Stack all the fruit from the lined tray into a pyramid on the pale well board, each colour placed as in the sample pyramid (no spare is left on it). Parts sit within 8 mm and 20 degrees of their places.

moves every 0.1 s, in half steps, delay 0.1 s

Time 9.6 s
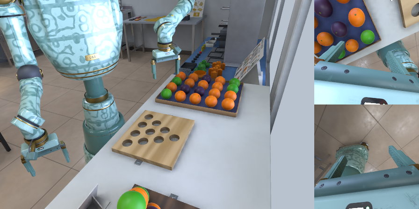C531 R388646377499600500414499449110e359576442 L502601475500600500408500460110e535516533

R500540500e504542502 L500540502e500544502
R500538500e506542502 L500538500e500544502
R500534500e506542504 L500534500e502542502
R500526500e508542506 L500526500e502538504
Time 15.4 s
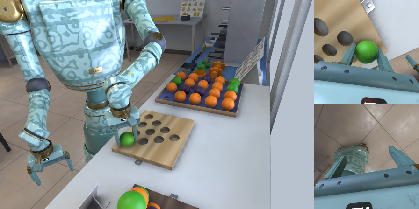C531 R388657377499600500414499449110e362591444 L462626390500600500406500467053e491555454

hold
hold
L500500500500500500515
hold
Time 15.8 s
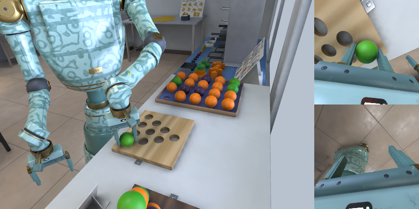C531 R388657377499600500414499449110e362591444 L462627390500600500406500467053e491555454

hold
hold
L500496502
L500478502
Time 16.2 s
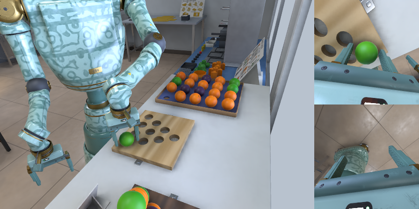C531 R388657377499600500414499449110e362591444 L462627390500600500406500467068e491555454

L502456502
L508436508
L517426521500498500500
L535432548
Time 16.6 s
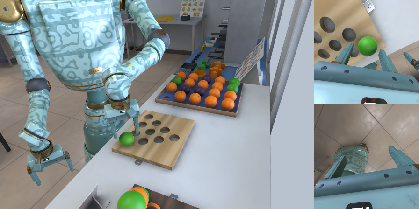C531 R388657377499600500414499449110e362591444 L463617391500600500406500467068e495552454

L552444571
R500498502 L563460584
L567472588502498500500
L567484592
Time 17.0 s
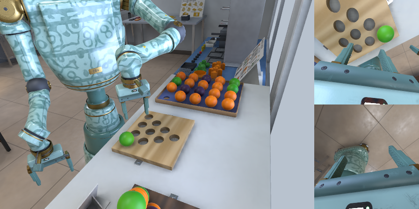C531 R388657377499600500414499449110e362591444 L474606406500600499406500467068e512547464

L567492594
L569498594
L569502594
L569504594502498500500
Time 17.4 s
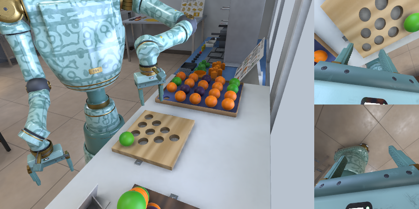C531 R388657377499600500414499449110e362591444 L490604427500600499406500466068e529544488

L567508592
L569512592
L569516592
L567520592
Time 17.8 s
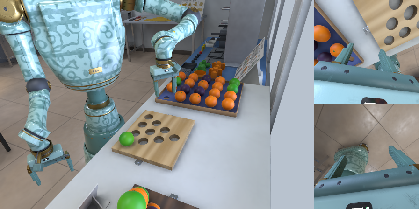C531 R388657377499600500414499449110e362591444 L502606444500600499406500465068e534541505

L563524588502498500500
L556526577
L546526563
L533522544
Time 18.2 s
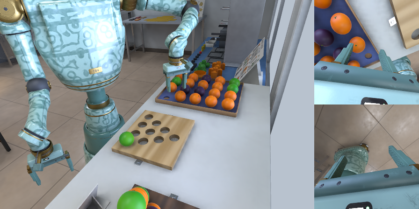C531 R388657377499600500414499449110e362591444 L515611461500600500407500464068e536535525

L520518529
L509510515
hold
hold
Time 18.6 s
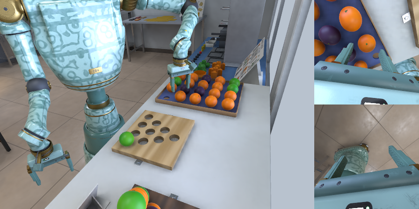C531 R388657377499600500414499449110e362591444 L519615467500600500407500464068e535532531

hold
hold
L500520500
L500540500
L500550500
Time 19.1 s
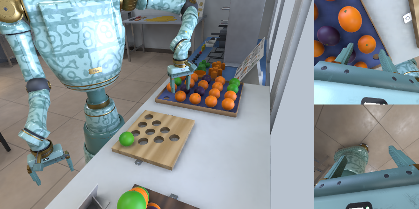C531 R388657377499600500414499449110e362591444 L519618467500600500407500464068e535533531

L498546500
L498536502
L498522500
L500510500
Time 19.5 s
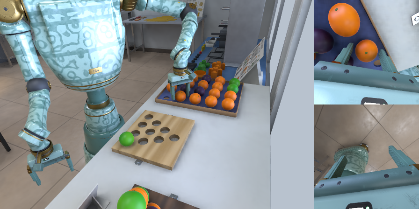C531 R388657377499600500414499449110e362591444 L519626466500600500407500464068e534538529

hold
hold
L500498502498500500483
hold
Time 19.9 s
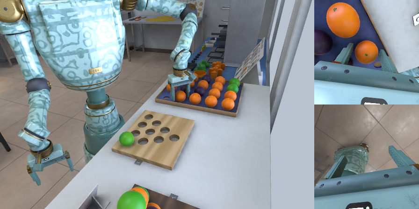C531 R388657377499600500414499449110e362591444 L519627466500600500407500464068e534538528

hold
hold
hold
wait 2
L496482494500496500500
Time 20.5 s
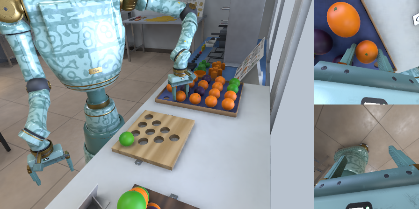C531 R388657377499600500414499449110e362591444 L519627467500600500407500464053e534538529

L493464486500492500500
L484454467500488500500
L473452448502484500500
L462456428502480500500
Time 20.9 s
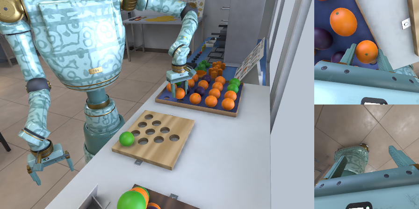C531 R388657377499600500414499449110e362591444 L517620462500600500409500458053e535537527

L455464413500478500500
L451474407500476500500
L449482405500476500500
L448488403500478500500
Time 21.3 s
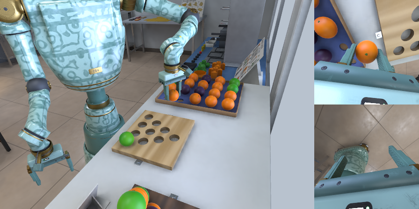C531 R388657377499600500414499449110e362591444 L507613444500600500417500444053e534542512

L447494405498478500500
L447498405498478500500
L447502405498478500500
L447508405500478500500
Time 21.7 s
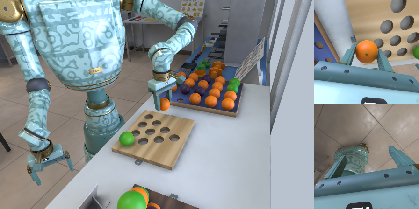C531 R388657377499600500414499449110e362591444 L496612423500600500428500431053e528547490

L447514407500478500500
L447520409498478500500
L449526413498478500500
L454534427498478498500
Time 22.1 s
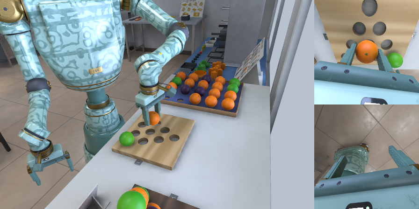C531 R388657377499600500414499449110e362591444 L485616404500600501440501420053e516550471

L463536444498480498500
L474536462496484500500
L481534477496490500500
L491528489498494500500
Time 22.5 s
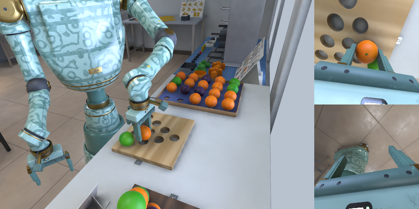C531 R388657377499600500414499449110e362591444 L478623393500600501451501413053e502553459

L496518496
L498508500
hold
hold
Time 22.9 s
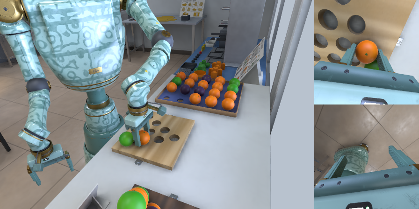C531 R388657377499600500414499449110e362591444 L477626392500600500453500412053e499554458

hold
L500500500500500500515
hold
hold
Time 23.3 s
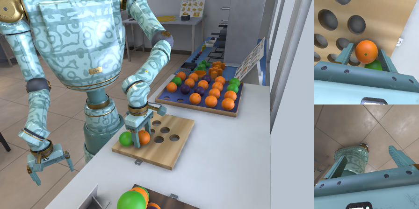C531 R388657377499600500414499449110e362591444 L477627391500600500453500412068e499554458

hold
L502496502
L506480502500502500500
L510460503500506500500
L512438501500510500500
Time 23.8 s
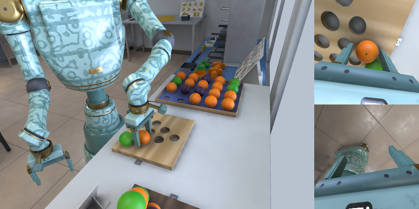C531 R388657377499600500414499449110e362591444 L478623392500600500451500413068e501553459

L520422503500512500500
L527412512500516500500
L537410524502516500500
L548416539502516500500
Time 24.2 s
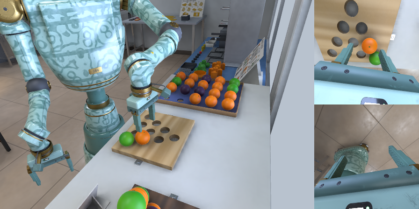C531 R388657377499600500414499449110e362591444 L483605394500600500442500418068e511545461

L557428551502518500500
L564448566502518500500
L568468576502516502500
L567486580502516502500
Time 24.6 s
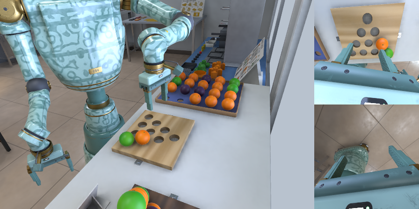C531 R388657377499600500414499449110e362591444 L496593407500600499432500426068e524539474

L567498584502518500500
L567510584502518500500
L565520586502516500500
L565526584500516500500
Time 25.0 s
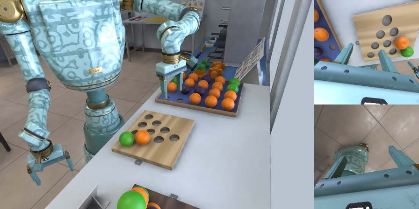C531 R388657377499600500414499449110e362591444 L508594422500600500424500434068e531538488

L561530582500516500500
L561536582502518500500
L559538580502518500500
L558542577500516500500
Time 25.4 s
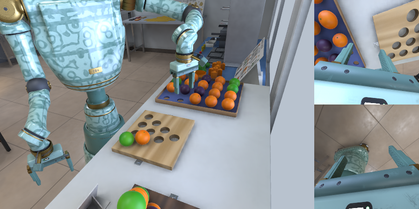C531 R388657377499600500414499449110e362591444 L522601439500600500417500445068e536538508

L556546575500516500500
L550544567500516500500
L541538552500514500500
L530530538500512500500
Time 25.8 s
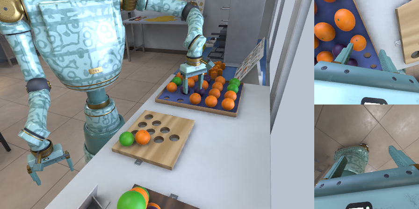C531 R388657377499600500414499449110e362591444 L533610454500600500411500455068e536536523

L519522525500508500500
L509510513
hold
L500500500
